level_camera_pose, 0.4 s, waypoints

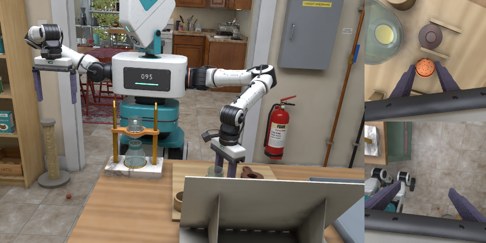R -485 376 1171, 0 100 0, -100 0 6, 128. L 174 576 910, 0 100 1, -49 -1 87, 53. Base. Camera 608, 2 36 93, 100 -5 0
R379594543500600500400500506128 L543644478500600501451499587053 B500500500

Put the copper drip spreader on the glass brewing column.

L543640478500600501452499588042
